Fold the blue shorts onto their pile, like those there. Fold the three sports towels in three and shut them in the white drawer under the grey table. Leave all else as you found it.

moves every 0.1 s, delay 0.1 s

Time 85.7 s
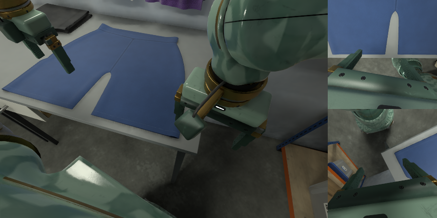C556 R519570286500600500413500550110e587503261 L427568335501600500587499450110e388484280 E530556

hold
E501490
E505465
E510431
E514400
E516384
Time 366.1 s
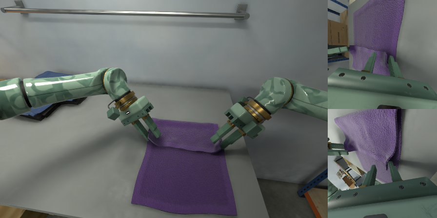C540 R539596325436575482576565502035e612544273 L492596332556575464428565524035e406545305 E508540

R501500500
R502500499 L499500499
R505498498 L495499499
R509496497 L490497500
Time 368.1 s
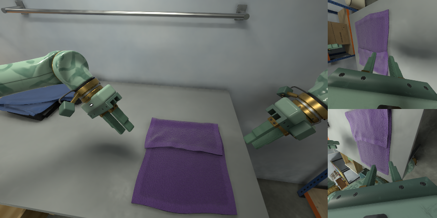C539 R555581314438578495577563511035e627536254 L473581326558578476430563533035e385537292 E508540

L500499499
R500499499500500500520 L500499499500499500520
R498501497498505499500 L502500497499494502500
R495502494496512497500 L504502493497487504500
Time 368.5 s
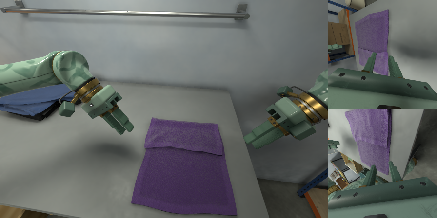C540 R555581314438578494577563511049e626536254 L474581326558578476430563534039e385537292 E508540

R492502491496517496500 L505502490497483505500
R492502491496518495500 L505503489497482505500
R493503491495518496500 L505503489497483505500e498493497
R493504492495518496500 L505503490496482506500
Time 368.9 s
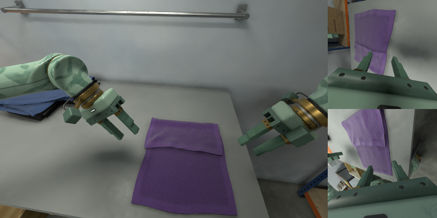C540 R553582311441581502581559491055e628536251 L475582322557581485421559515055e383537290 E508540

R493504491495518496500 L505502490496482506500
R493503491495518495500e500493499 L505503489496482506500
R493502491495518495500e499492500 L505503489497483505500
R493503491495517496500e498493502 L505503489497482505500
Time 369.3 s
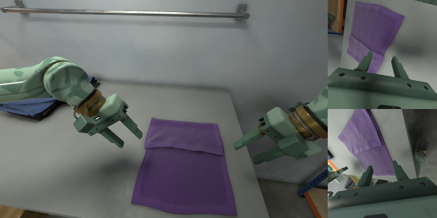C540 R550584307448585511579552466055e629534249 L477584318552585495415552491055e383534290 E508540

R493503490495517496500e498495503 L504502489496482506500
R494504491495518495500 L504503489496482506500
R494502492495518495500 L504503490496482506500
R493503490495518496500 L504503489497482506500
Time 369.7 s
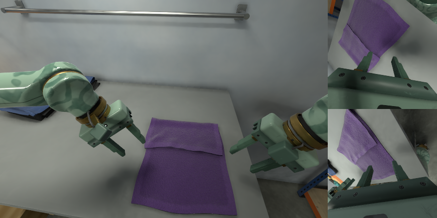C540 R547585304458589517570544444055e628532251 L479585314545589503416544467055e385532291 E508540

R493503490495518496500 L504503489497482506500
R494503490495518495500 L505503488496483505500
R494503490494518495500 L504503488496483505500
R493503490494518496500 L504502489496482506500
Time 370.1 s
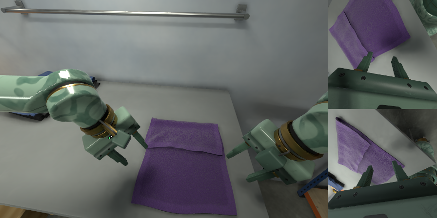C540 R544587300468593520556535425055e625530255 L481587309536593509425535444055e389530295 E508540

R494503490495518496500 L504503488496482506500
R494503489495517495500e488490516 L504503488497482506500
R493502489495517495500 L504503488497482506500
R493502489495518495500 L504502488496482505500e521492511
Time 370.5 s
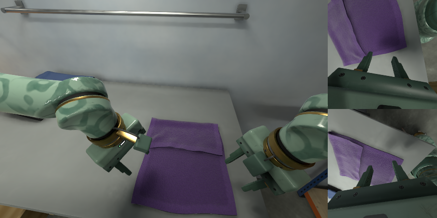C540 R542588296478596519539527412055e621528261 L482588305527596512437527427055e396528300 E508540

R494503489495518496500 L504502488496483505500
R494503489495518496500 L503503487496483506500
R493503489495517496500 L504503487497483506500
R493503489495517495500 L504503488497482506500
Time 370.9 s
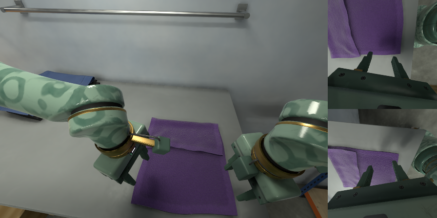C540 R539589292489598516517518403055e615525268 L484589300516598512456518412055e405525304 E508540

R493503489495518495500 L504502487496482506500
R494503489495517496500 L503503487496483505500
R495508490496511497500 L502509489498489503500
R497516492498505499500 L500516491499495501500
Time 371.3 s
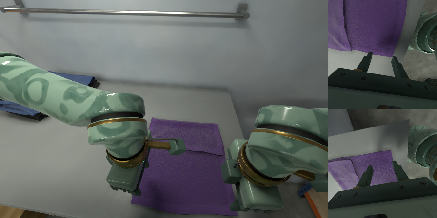C540 R536591287500599510490510401055e608525275 L486591294503600509481510402055e414525308 E508540

R499521494 L499521492
R500521495e500510502 L499521492
R500516496 L499517494
R499512498 L500511497
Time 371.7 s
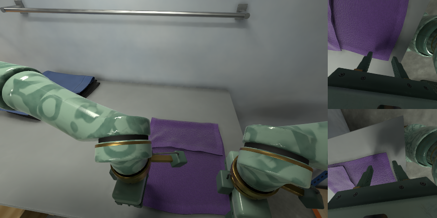C540 R536598284501600508485508401055e606529278 L485599291502600509486509401055e417530309 E508540

R500509499 L500509499
R500508500 L500508500
R500507500 L500508500
R500508500 L500508500
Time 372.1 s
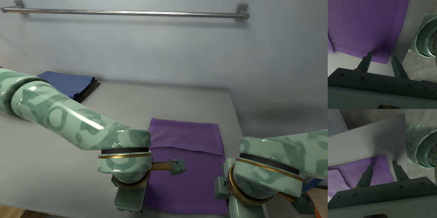C540 R536603284501600508485508401055e606532278 L485603291502600509485509401055e417533310 E508540

R500505500
L500501499
hold
hold
R500500500501500500460 L500502500500500500460
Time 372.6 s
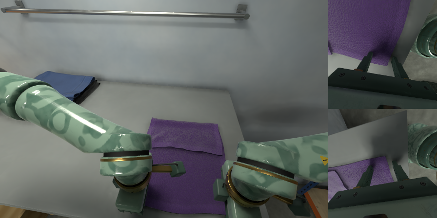C540 R536605284501600508485508401055e605534279 L486605291502600508485509401054e418535310 E508540

R500501500501500500460 L500503501500500500460
R500501502500500500460 L500503503501500500460
R501501503499500500490 L500502503501500500492
R501501504500500500493 L500502502500500500495
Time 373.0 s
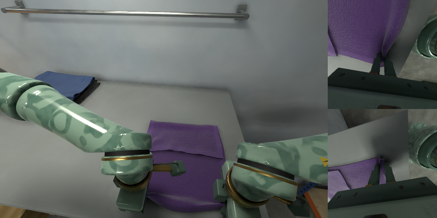C540 R535606285501600509485509401015e605534279 L486605292502600509485509401007e418535310 E508540

R501501504500500500492 L500502504
R501501504 L500503505
R501502504 L500503505
R501502505 L500503505
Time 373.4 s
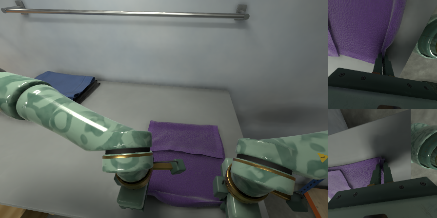C539 R536606286501600509485509401009e606534279 L486606293502600509485509402005e417535310 E508540

R501502505 L500503505
hold
hold
hold
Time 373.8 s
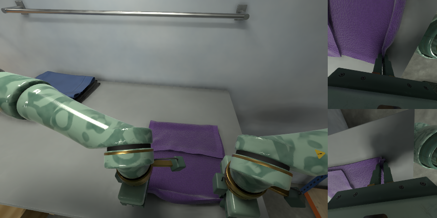C539 R536606288501600509485509401009e606534279 L486606294502600509485509401005e417535310 E508540

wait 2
R501491504 L501492505
R501480506 L501481509
R501473507 L501473511
R501472507500500500495 L501472510
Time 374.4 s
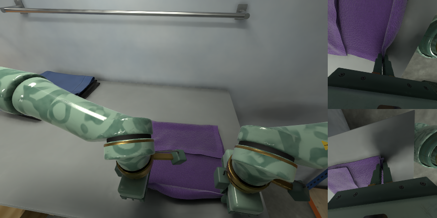C540 R536600289501600508485508401007e606531277 L486601296502600509485509401005e416533309 E508540

R502476512 L502477513
R502481517 L502481517
R502484519e497488499 L502484519
R502484519e497487499 L502484520
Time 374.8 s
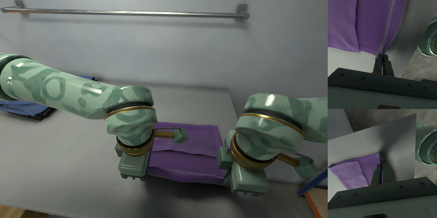C540 R537592294501600508485508401005e607526276 L487592301502600509485509401005e415527308 E508540

R503484519 L502484519
R503485520 L502484520
R503489520499500500500 L502489520499500501500
R502493521497500500500 L502493521497500501500
